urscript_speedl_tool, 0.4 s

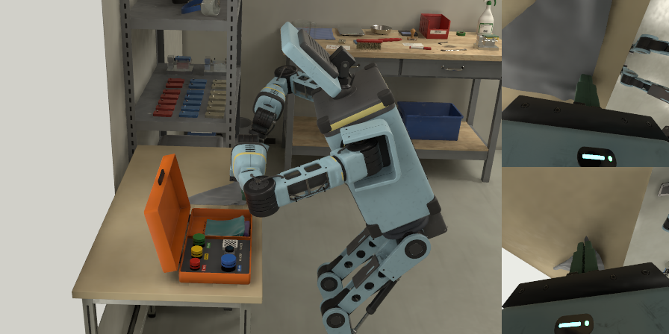R -3 1020 2205, -35 87 -34, 93 36 -1, 2. L 6 1037 2028, -2 99 12, 100 3 -2, 0. Base. Camera 1052, 1 41 91, 100 -3 0

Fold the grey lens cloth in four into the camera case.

speedl(in_tool([0.000, 0.000, 0.000, 0.00, 0.00, 0.00]), a=5) # right
rq_move(250) # right
speedl(in_tool([0.009, -0.014, -0.019, -0.05, 0.00, -0.01]), a=5) # left
rq_move(206) # left
set_base([0.000, 0.000, 0.000])
